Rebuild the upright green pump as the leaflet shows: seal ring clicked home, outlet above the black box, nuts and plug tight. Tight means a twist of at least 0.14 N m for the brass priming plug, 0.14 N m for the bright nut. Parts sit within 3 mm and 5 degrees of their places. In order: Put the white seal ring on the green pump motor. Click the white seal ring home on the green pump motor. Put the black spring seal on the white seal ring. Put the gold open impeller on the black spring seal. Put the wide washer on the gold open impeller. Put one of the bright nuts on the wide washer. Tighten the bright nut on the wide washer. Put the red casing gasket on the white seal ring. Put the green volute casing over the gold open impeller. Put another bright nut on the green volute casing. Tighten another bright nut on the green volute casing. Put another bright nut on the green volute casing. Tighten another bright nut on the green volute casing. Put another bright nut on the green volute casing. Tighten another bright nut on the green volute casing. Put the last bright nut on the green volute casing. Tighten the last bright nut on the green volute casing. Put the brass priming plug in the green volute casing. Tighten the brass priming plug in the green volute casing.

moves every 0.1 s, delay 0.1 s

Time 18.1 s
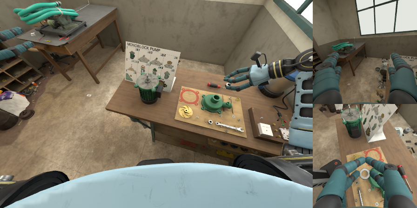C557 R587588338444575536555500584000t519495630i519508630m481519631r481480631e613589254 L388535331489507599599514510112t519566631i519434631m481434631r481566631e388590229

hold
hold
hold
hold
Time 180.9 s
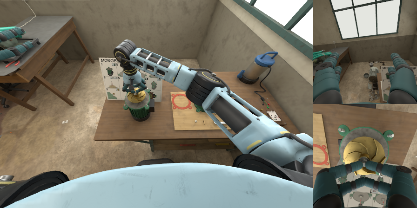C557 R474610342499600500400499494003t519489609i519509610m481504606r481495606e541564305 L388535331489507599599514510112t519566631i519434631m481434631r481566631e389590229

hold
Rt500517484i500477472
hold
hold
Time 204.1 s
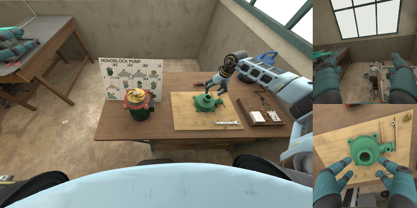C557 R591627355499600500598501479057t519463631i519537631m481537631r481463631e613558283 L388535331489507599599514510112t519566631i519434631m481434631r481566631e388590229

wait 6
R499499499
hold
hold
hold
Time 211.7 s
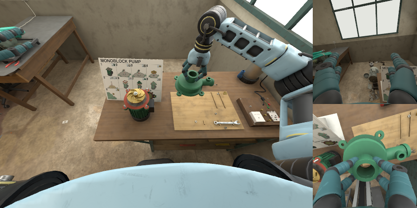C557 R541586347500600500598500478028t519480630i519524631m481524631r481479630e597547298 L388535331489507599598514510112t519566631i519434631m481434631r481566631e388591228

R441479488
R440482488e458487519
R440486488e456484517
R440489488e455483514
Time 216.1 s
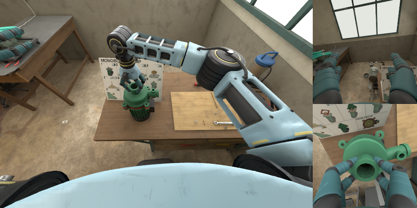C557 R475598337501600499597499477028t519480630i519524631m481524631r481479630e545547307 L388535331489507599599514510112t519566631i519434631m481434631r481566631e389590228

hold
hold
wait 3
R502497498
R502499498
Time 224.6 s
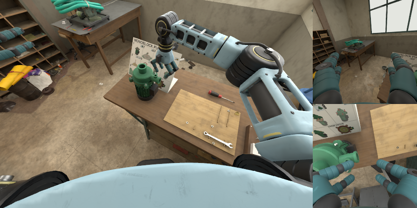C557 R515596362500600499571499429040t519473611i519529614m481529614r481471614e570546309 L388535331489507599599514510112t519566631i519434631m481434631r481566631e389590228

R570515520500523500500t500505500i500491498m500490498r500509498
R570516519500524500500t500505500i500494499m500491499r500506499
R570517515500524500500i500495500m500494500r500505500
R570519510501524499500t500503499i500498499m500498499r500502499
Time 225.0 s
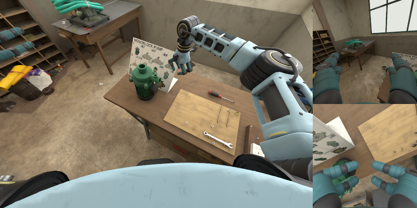C557 R539601369500600499547499412021t519482609i519519609m481518609r481481609e583549306 L388535331489507599599514510112t519566631i519434631m481434631r481566631e388591228

R570522504501524499500t500506497i500493496m500494496r500507496
R570524498501525499500t500502499i500497499m500497499r500503499
R568526490500525500500t500499501i500499501m500500501r500501501
R566528484500525500500
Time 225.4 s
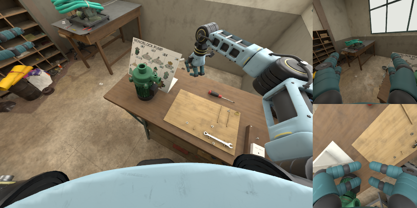C557 R561609371500600499522499403012t519486608i519515607m481514607r481486607e594552300 L388535331489507599599514510112t519566631i519434631m481434631r481566631e388591228

R564529478500524500500
R563530475500523499500
R562530472500523499500
R561531472500523499500
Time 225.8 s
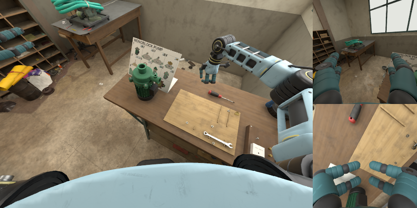C557 R581618365500600499496499400015t519484609i519516609m481516609r481484609e606556291 L388535331489507599599514510112t519566631i519434631m481434631r481566631e388590229

R561530472500523500500
R561531472500523500500
R561531471500523500500
R561531471500524500500
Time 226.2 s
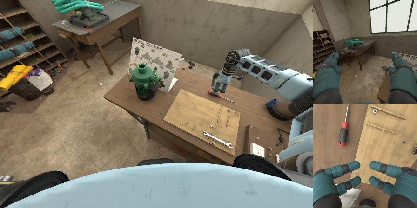C557 R600628356500600499471499404015t519484609i519516609m481516609r481484609e615558281 L388535331489507599599514510112t519566631i519434631m481434631r481566631e388590229

R560533472500524500500
R557535473500524500500
R551539476500524499500
R543542480501524499500
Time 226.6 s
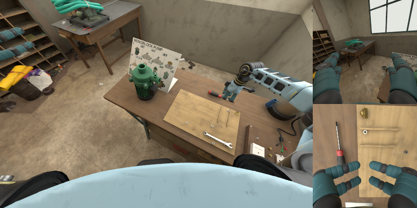C557 R616637349499600499450499413015t519484609i519516609m481516609r481484609e618559276 L388535331489507599599514510112t519566631i519434631m481434631r481566631e388590229

R531542486501521499500
R519540491501517499500
R510534494500513499500
R504526497500510499500
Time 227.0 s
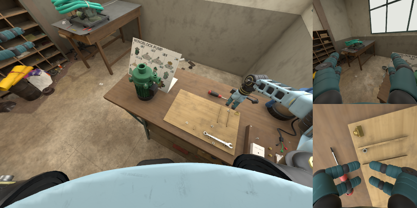C557 R628652343499600500430499429015t519484609i519516609m481516609r481484609e617564276 L388535331489507599599514510112t519566631i519434631m481434631r481566631e388590229

R501516498
hold
hold
hold
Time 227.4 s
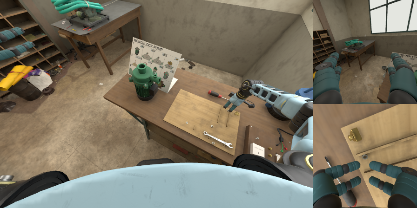C557 R629658343500600499425500434015t519484609i519516609m481516609r481484609e615566277 L388535331489507599599514510112t519566631i519434631m481434631r481566631e388590229

hold
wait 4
R498499500
hold
hold
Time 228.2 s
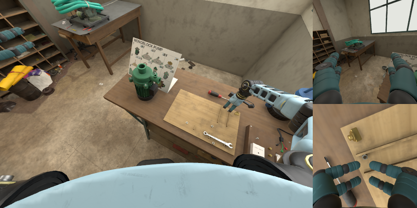C557 R628658343500600499425500434015t519484609i519516609m481516609r481484609e615566277 L388535331489507599599514510112t519566631i519434631m481434631r481566631e388590229

hold
hold
R499502498501493500500i500499500m500499500r500501500
R498504497501486500500t500502498i500497498m500497498r500503498
R497506497500481500500t500501500i500499500m500499500r500501500
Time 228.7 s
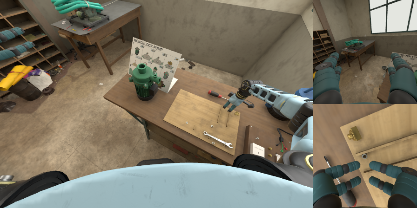C557 R628658343500600500426500433015t519484609i519516609m481516609r481484609e615566277 L388535331489507599599514510112t519566631i519434631m481434631r481566631e388590229

R497506497500480500500t500502499i500498499m500498499r500502499
R497508497500482500500t500502499i500497498m500497498r500503498
R498511497500486500500t500500501i500500501m500500501r500500501
R498514498500491500500t500500501
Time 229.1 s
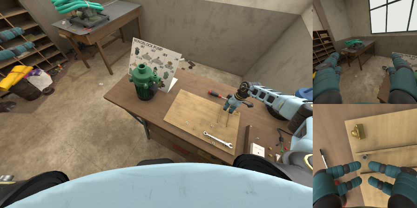C557 R627660342500600500443500418010t519486608i519513608m481513608r481487608e615568277 L388535331489507599599514510112t519566631i519434631m481434631r481566631e388590229

R499515499
R499514499
R500511499
R499507499
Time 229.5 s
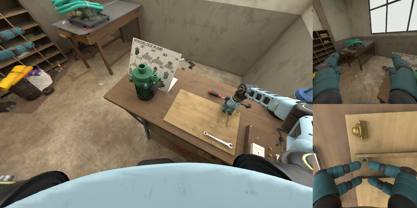C557 R627665342500600500448500415012t519486609i519514609m481514609r481486609e613570278 L388535331489507599599514510112t519566631i519434631m481434631r481566631e388590229

hold
hold
Rt500505500i500495500m500496501r500505500
hold
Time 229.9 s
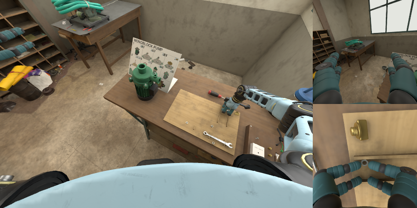C557 R627666342500600500448500415012t519486609i519514609m481513608r481486609e612571279 L388535331489507599599514510112t519566631i519434631m481434631r481566631e388590229

Rt500505500i500495500m500496501r500505500
Rt500499500i500501500m500495501r500505500
Ri500501499m500495500r500505500
R499501500m500495500
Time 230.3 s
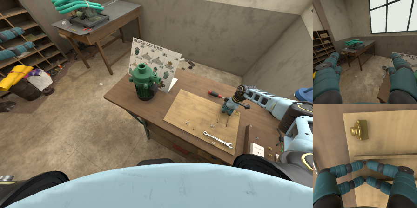C557 R627666342500600500448500415006t519489610i519512610m481509609r481492609e612571279 L388535331489507599599514510112t519566631i519434631m481434631r481566631e388590229

Rt500503498i500495497m500500498r500501498
Rt500505498i500493497m500499498r500502497
Ri500494498m500498497
Rt500503499
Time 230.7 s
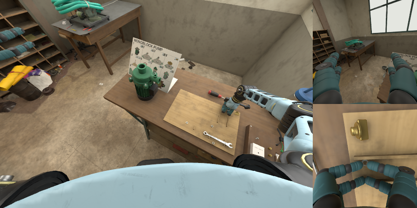C557 R627666342500600500448500415004t519490608i519511609m481507608r481494608e612571279 L388535331489507599599514510112t519566631i519434631m481434631r481566631e388590229

R499500500
hold
R499499500
R498499500
R496499501
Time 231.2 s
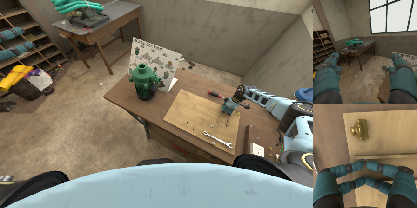C557 R627666342500600500448500415004t519490609i519511609m481507608r481494608e612571279 L388535331489507599599514510112t519566631i519434631m481434631r481566631e388590229

R495500502
R494500503
R494500503
R494500503
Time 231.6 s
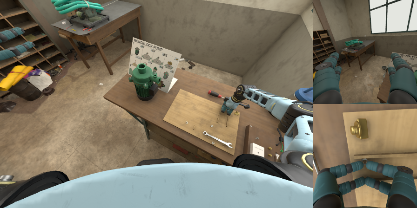C557 R626666343500600500448500415003t519490609i519510609m481507607r481494608e612571279 L388535331489507599599514510112t519566631i519434631m481434631r481566631e388590229

R495500502
hold
hold
hold
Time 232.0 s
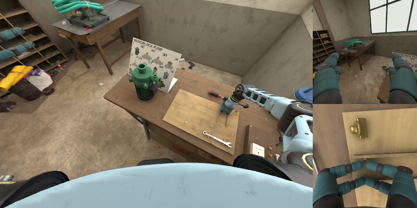C557 R625666344500600500448500415003t519490609i519510609m481507607r481494608e612571280 L388535331489507599599514510112t519566631i519434631m481434631r481566631e388590229

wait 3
R499500499
Ri500498499
R500500499t500501500i500499500m500499500r500501500
Rt500499500i500501500m500501500r500499500
Rt500497500i500503500m500503500r500497500
hold
hold
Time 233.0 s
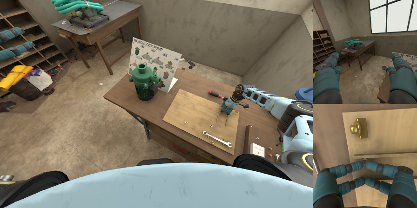C557 R625666343500600500448500415006t519488609i519511609m481508607r481492608e612571279 L388535331489507599599514510112t519566631i519434631m481434631r481566631e388590229

hold
R501499499500504500500m500502501
R502499499500507500500
R502500499500507500500
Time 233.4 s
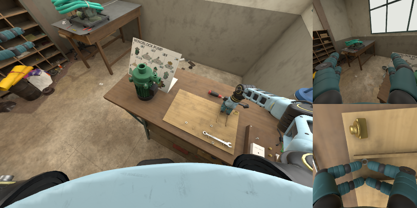C557 R626666343500600500445500416009t519487609i519513609m481510607r481491607e612571279 L388535331489507599599514510112t519566631i519434631m481434631r481566631e388590229

R501501499m500502500r500498500
Rm500502501r500497501
R500501499
hold
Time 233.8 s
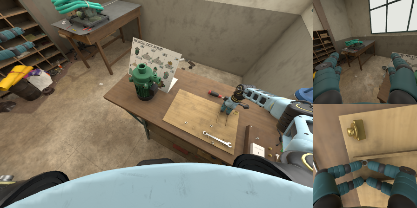C557 R626666343500600500442500419009t519487609i519513609m481511607r481489608e612571279 L388535331489507599599514510112t519566631i519434631m481434631r481566631e388590229

hold
Rm500502502
Ri500495500m500497502r500504501
hold
Ri500501500m500496501r500504500
Ri500502500m500496501r500505500
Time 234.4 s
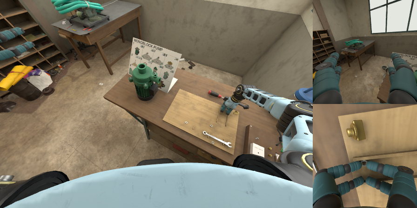C557 R626666343500600500442500419007t519487609i519511609m481508609r481492609e612571280 L388535331489507599599514510112t519566631i519434631m481434631r481566631e388590229

Ri500498499m500500499r500501500
Rt500502498i500494497m500499498r500502497
Rt500503498m500498497r500502497
R500499499i500495498m500497498
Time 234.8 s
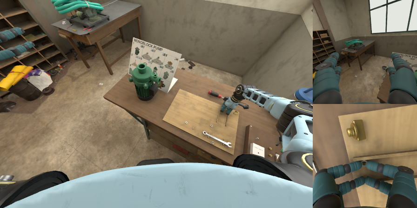C557 R626666343500600500442500419005t519488608i519509608m481507608r481494608e612571280 L388535331489507599599514510112t519566631i519434631m481434631r481566631e388590229

Rr500502499
hold
hold
R500499499
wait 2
R500497499t500501500i500498499m500499499r500501499
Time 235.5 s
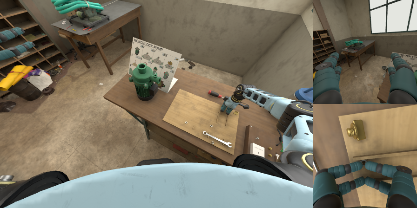C557 R626666343500600500442500419003t519488608i519508608m481507608r481494608e612571279 L388535331489507599599514510112t519566631i519434631m481434631r481566631e388590229

R500493499i500499499m500499500r500501500e503493500
R500489499
R500486499
R500484499i500498499
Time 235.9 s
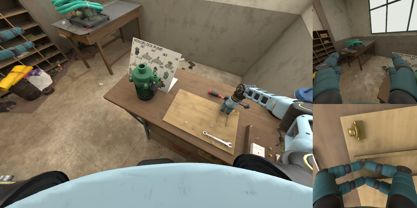C557 R626664343500600500442500419003t519488608i519508608m481507608r481493608e613569279 L388535331489507599599514510112t519566631i519434631m481434631r481566631e388590229

R500484499
R500487499
R500491499
hold
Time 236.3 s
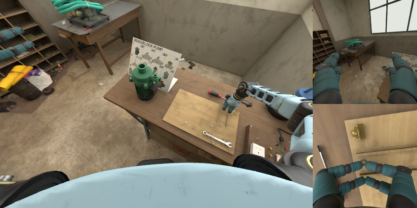C557 R626660343500600500442500419003t519488608i519508608m481507608r481493608e615566278 L388535331489507599599514510112t519566631i519434631m481434631r481566631e388590229

hold
R500499499
hold
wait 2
R500491499500498500500
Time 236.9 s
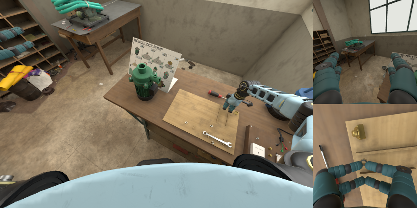C557 R626659343500600500442500419003t519488608i519508608m481507608r481493608e615566277 L388535331489507599599514510112t519566631i519434631m481434631r481566631e388590229

R499482500500494500500
R495467503501488500500
R488457506500483500500
R478451513500479500500
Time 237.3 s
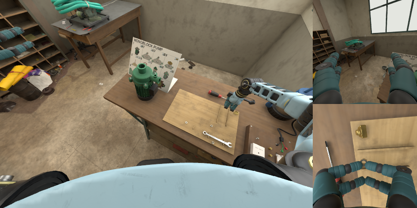C557 R625653344500600500448500414003t519488608i519508608m481507608r481493608e617564276 L388535331489507599599514510112t519566631i519434631m481434631r481566631e388590229

R468451519500477500500
R461455525500476500500m500498499r500502499
R456459529500476500500t500502499
R453463531499476500500i500497498r500503498
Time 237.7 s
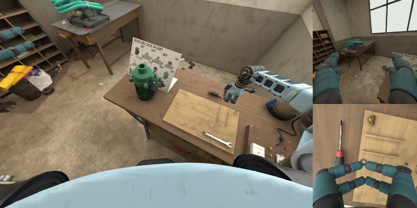C557 R614636352500600501474501403003t519488608i519508608m481507608r481494608e617559278 L388535331489507599599514510112t519566631i519434631m481434631r481566631e388590229

R451464532500477500500i500498499
R450465532500477500500m500499499r500501499
R450466531500478500500
R450466532500478500500
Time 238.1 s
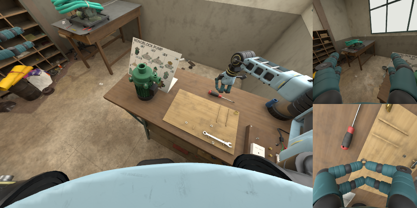C557 R599626362500600500499500400003t519489608i519508609m481507608r481494608e610557287 L388535331489507599599514510112t519566631i519434631m481434631r481566631e388590229

R450466532500477500500t500501500
R449467531500477500500
R448467530500477500500
R447467527501477500500
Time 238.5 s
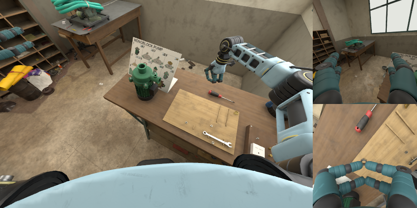C557 R583615372500600500524500403003t519489609i519508609m481507608r481493608e599555297 L388535331489507599599514510112t519566631i519434631m481434631r481566631e388590229

R445468523501476500500
R442470517501476500500
R440471511501476500500
R438473504500476500500
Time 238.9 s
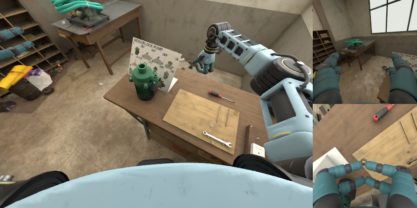C557 R565606379500600500548500412003t519489609i519508609m481507608r481493608e585551305 L388535331489507599599514510112t519566631i519434631m481434631r481566631e388590229

R437475498500476500500
R437478492500476500500
R437480487500477500500
R437481484500477501500
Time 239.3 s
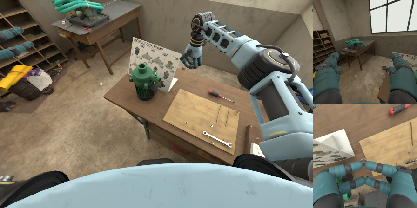C557 R545598378501600500569500428003t519489609i519508609m481507608r481493608e576548308 L388535331489507599599514510112t519566631i519434631m481434631r481566631e388590229

R437482483500477501500
R437482482500477501500
R437483481500477500500
R437483480500477500500
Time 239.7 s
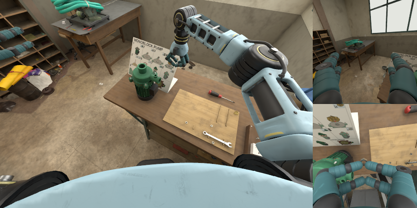C557 R528594374500600500583500445003t519489609i519508609m481507608r481493608e570546309 L388535331489507599599514510112t519566631i519434631m481434631r481566631e388590229

R438485479500477501500
R438487476500477501500
R440490473500477501500
R441497469500478500500
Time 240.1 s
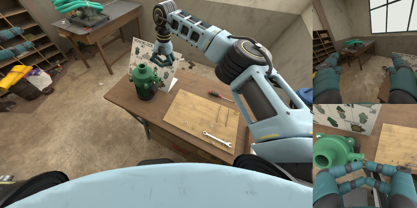C557 R508589368500600500595500467003t519489609i519508609m481507608r481493608e558543310 L388535331489507599599514510112t519566631i519434631m481434631r481566631e389590229

R445506467500478500500
R454522470500482501500
R466536476500486501500
R479543484500491501500
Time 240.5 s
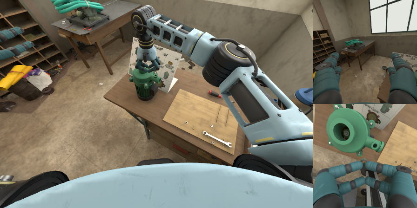C557 R489594358500600500600500491003t519489609i519508609m481507608r481493608e548545309 L388535331489507599599514510112t519566631i519434631m481434631r481566631e389590229

R490544490
R497537495t500502498i500498499m500498499r500502499
R500528497r500503499
R501517498r500502499
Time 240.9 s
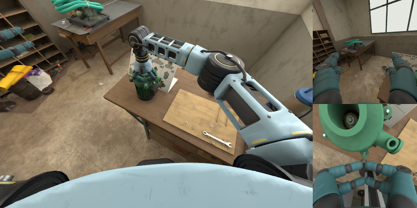C557 R486606356500600500600500495003t519489608i519508609m481507608r481494608e547551308 L388535331489507599599514510112t519566631i519434631m481434631r481566631e388590229

hold
R501503499
hold
Rt500501500
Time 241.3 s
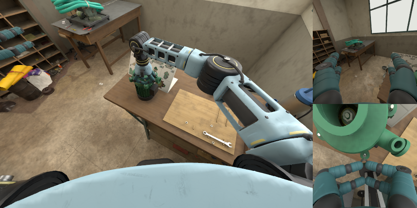C557 R486609356500600500600500495003t519489608i519508609m481507608r481494608e547552308 L388535331489507599599514510112t519566631i519434631m481434631r481566631e389590229

hold
hold
hold
R502499498
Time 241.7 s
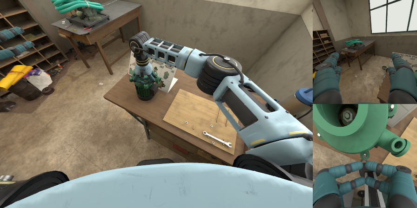C557 R486609356500600500600500495003t519489608i519508609m481507608r481494608e547552308 L388535331489507599599514510112t519566631i519434631m481434631r481566631e389590229

R503499498
hold
hold
hold
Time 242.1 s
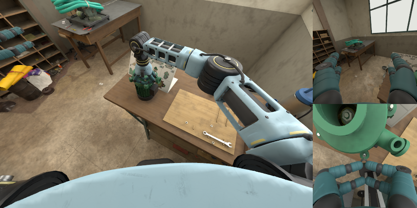C557 R487609356500600500600500495003t519489608i519508609m481507608r481494608e547552309 L388535331489507599599514510112t519566631i519434631m481434631r481566631e389590229

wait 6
R501506498500500502500
R501512497500501503500
R501516498
R501515498
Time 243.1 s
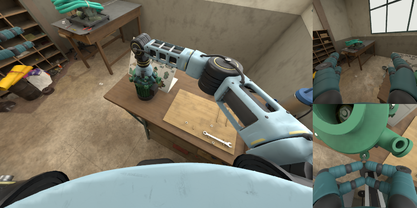C557 R486611356498600500600502495003t519489609i519508609m481507608r481494608e549554309 L388535331489507599599514510112t519566631i519434631m481434631r481566631e389590229

R501513498
R501509498
R501507499
R501505499
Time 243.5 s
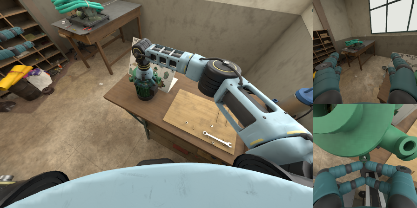C557 R486615356497600500600503494003t519489609i519508609m481507608r481494608e549556308 L388535331489507599599514510112t519566631i519434631m481434631r481566631e389590229

hold
R501503499
hold
R501502499
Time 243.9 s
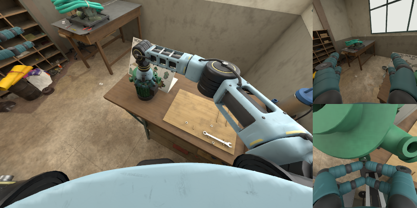C557 R486616356497600500600503495003t519489609i519508609m481507608r481494608e548556308 L388535331489507599599514510112t519566631i519434631m481434631r481566631e389590229

R501502499
R502502498
R502502498
R501502499
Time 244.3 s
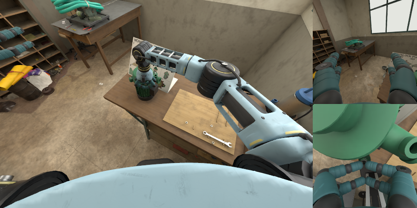C557 R486617356497600500600503495003t519489609i519508609m481507608r481494608e548556308 L388535331489507599599514510112t519566631i519434631m481434631r481566631e389590229

hold
R501501499
hold
Rt500502499i500497498r500502499
Ri500496498m500497498r500503498
hold
Ri500497498
Rt500501500i500499500m500499500r500501500
R501501499500499500500t500499500i500501500m500501500r500499500
R502501499503492498500t500498500i500502500m500502500r500498500
